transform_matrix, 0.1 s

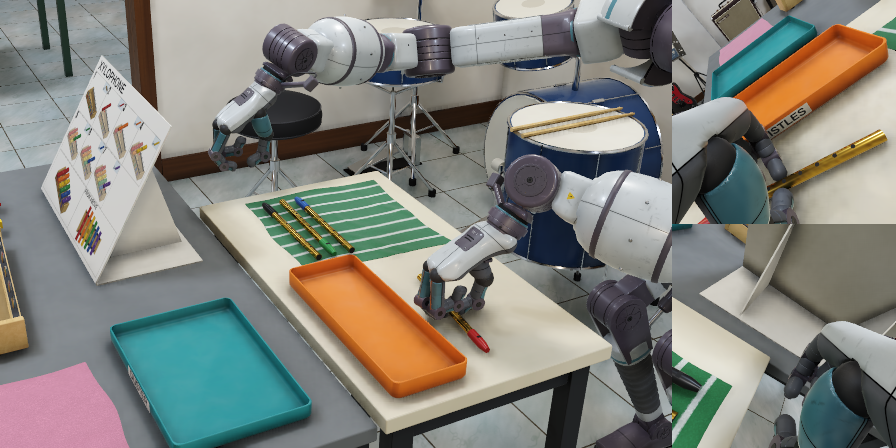R 931 -389 48, 0 0 -100, 100 2 0, 10, tips 24 37 133, 26 80 135, 9 54 93. L 796 183 -1, 0 0 -100, -100 1 0, 3, tips 24 -39 133, 27 -70 135, 9 -54 92. Base. Camera 1524 1233 815, -39 -80 -46, -90 44 2
right matrix: -0.020 1.000 0.004 0.931 1.000 0.020 0.001 -0.389 0.001 0.004 -1.000 0.048; gripper: 0.010; thumb: 0.024 0.037 0.133; index: 0.026 0.080 0.135; middle: 0.009 0.054 0.093
left matrix: -0.012 -1.000 0.001 0.796 -1.000 0.012 0.000 0.183 0.000 -0.001 -1.000 -0.001; gripper: 0.003; thumb: 0.024 -0.039 0.133; index: 0.027 -0.070 0.135; middle: 0.009 -0.054 0.092
base: 0.000 0.000 0.000

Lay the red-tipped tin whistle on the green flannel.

right matrix: -0.020 1.000 0.004 0.932 1.000 0.020 0.001 -0.389 0.001 0.004 -1.000 0.048
left matrix: -0.013 -1.000 0.000 0.796 -1.000 0.013 0.001 0.183 -0.001 0.000 -1.000 0.005; gripper: 0.000; thumb: 0.025 -0.047 0.130; index: 0.028 -0.065 0.133; middle: 0.009 -0.054 0.088
